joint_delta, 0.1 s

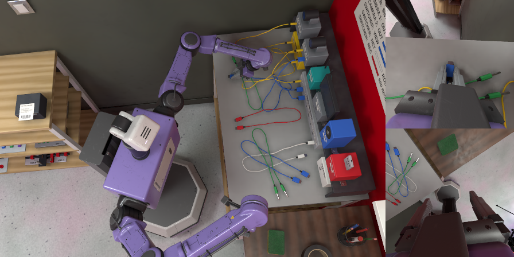R joints 139 26 66 81 90 121 -172, 489 -114 307, 0 0 -100, 0 -100 0, 94. L joints 66 98 102 91 -24 -147 -114, 267 577 18, -56 -13 -82, -22 98 0, 19. Torso joints 686. Base. Camera 423 -269 1528, -17 32 -93, 95 31 -7

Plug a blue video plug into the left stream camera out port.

R500499500499500500500500 L500500500500499501498481 B500500500
